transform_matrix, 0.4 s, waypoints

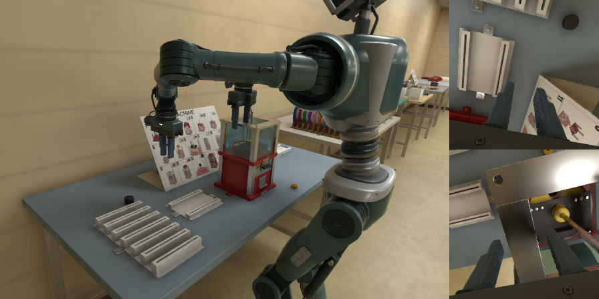R 363 65 996, 1 -2 -100, -1 -100 2, 56. L 497 295 901, 0 -2 -100, 100 0 0, 26. Base. Camera -232 909 1255, 58 -74 -33, -77 -63 6
right matrix: 1.000 -0.009 0.006 0.363 -0.009 -1.000 -0.018 0.065 0.006 0.018 -1.000 0.996; gripper: 0.056
left matrix: -0.003 1.000 0.001 0.497 1.000 0.003 -0.017 0.295 -0.017 0.001 -1.000 0.901; gripper: 0.026
base: 0.000 0.000 0.000

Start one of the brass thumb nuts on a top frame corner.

right matrix: 1.000 -0.009 0.006 0.363 -0.009 -1.000 -0.021 0.065 0.006 0.021 -1.000 1.011
left matrix: -0.003 1.000 0.002 0.497 1.000 0.003 -0.017 0.295 -0.017 0.002 -1.000 0.901
